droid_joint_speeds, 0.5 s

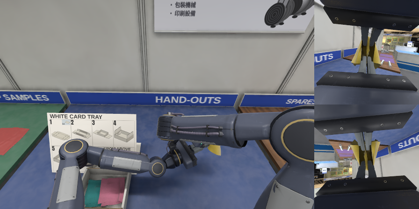R joints -23 29 12 107 -76 95 -49, 456 -212 1060, 32 -80 -51, 93 38 0, 8. L joints 18 84 58 110 -46 -32 -49, 453 -202 1003, 36 -92 16, -93 -37 0, 2. Torso joints 485. Base. Camera 60 0 1512, 80 0 -61, 0 -100 0

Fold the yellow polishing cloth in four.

[-0.11, 0.05, -0.06, 0.01, -0.16, 0.20, 0.05, 0.95, 0.02, 0.22, 0.12, -0.10, -0.36, -0.04, 0.11, 1.00, 0.000, 0.000, 0.000, 0.000]
